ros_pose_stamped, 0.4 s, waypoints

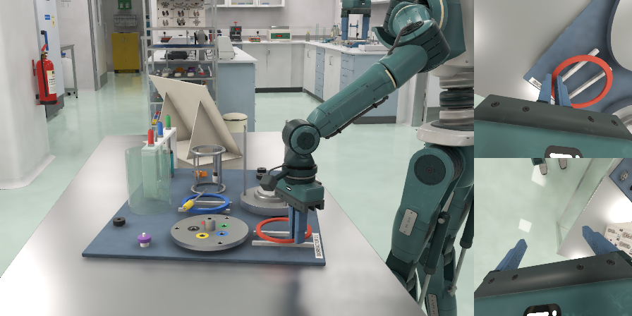R 407 -88 414, 0 0 -100, 0 100 0, 110. L -11 700 45, 0 0 -100, 96 -29 0, 8. Base. Camera -606 1423 474, 70 -66 -27, -68 -73 0
right_pose: {position: {x: 0.4072, y: -0.0879, z: 0.4144}, orientation: {x: 0.001, y: 1.000, z: 0.000, w: 0.000}}
right_gripper: {position: 0.1100}
left_pose: {position: {x: -0.0108, y: 0.6999, z: 0.0455}, orientation: {x: -0.803, y: -0.596, z: -0.001, w: 0.000}}
left_gripper: {position: 0.0082}
base: {forward: 0.0000, left: 0.0000, turn_left: 0.000}

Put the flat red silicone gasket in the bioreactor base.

right_pose: {position: {x: 0.4075, y: -0.0884, z: 0.4141}, orientation: {x: 0.001, y: 1.000, z: 0.000, w: 0.000}}
left_pose: {position: {x: -0.0038, y: 0.6884, z: 0.2002}, orientation: {x: -0.664, y: -0.748, z: -0.001, w: -0.005}}
left_gripper: {position: 0.0004}
base: {forward: 0.0001, left: -0.0001, turn_left: 0.000}
